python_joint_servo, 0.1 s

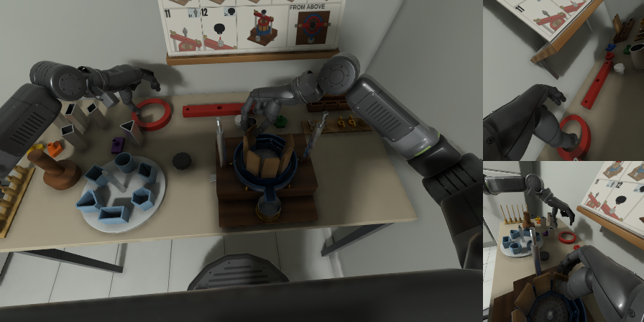R joints 46 39 -45 104 84 -65 8, 431 -59 182, -31 40 -86, 70 71 8, 12, tips 15 33 124, 24 60 125, 7 60 125, -10 42 60, -22 40 55. L joints 49 47 -46 88 70 -47 -10, 588 229 150, 21 -15 -97, -79 56 -25, 70, tips 15 -4 124, 23 -89 125, 6 -89 125, -10 -41 65, -22 -39 59. Torso joints 309. Base. Head -4 57. Camera 75 -5 624, 51 -4 -86, -8 -100 0
right.servo_j([0.806, 0.677, -0.781, 1.818, 1.473, -1.135, 0.144])
right.gripper.move(0.012)
right.move_thumb(0.015, 0.033, 0.124)
right.move_index(0.024, 0.060, 0.125)
right.move_middle(0.007, 0.060, 0.125)
right.move_ring(-0.010, 0.042, 0.060)
right.move_little(-0.022, 0.040, 0.055)
left.servo_j([0.852, 0.824, -0.800, 1.542, 1.213, -0.814, -0.170])
left.gripper.move(0.070)
left.move_thumb(0.015, -0.004, 0.124)
left.move_index(0.023, -0.089, 0.125)
left.move_middle(0.006, -0.089, 0.125)
left.move_ring(-0.010, -0.041, 0.065)
left.move_little(-0.022, -0.039, 0.059)
torso.move(0.309)
base.move(0.000, 0.000, 0.000)
head.move(-0.076, 1.001)

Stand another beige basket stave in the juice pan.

right.gripper.move(0.013)
right.move_index(0.024, 0.061, 0.125)
right.move_middle(0.006, 0.061, 0.125)
right.move_ring(-0.010, 0.041, 0.065)
right.move_little(-0.022, 0.039, 0.059)
left.move_thumb(0.015, -0.005, 0.124)
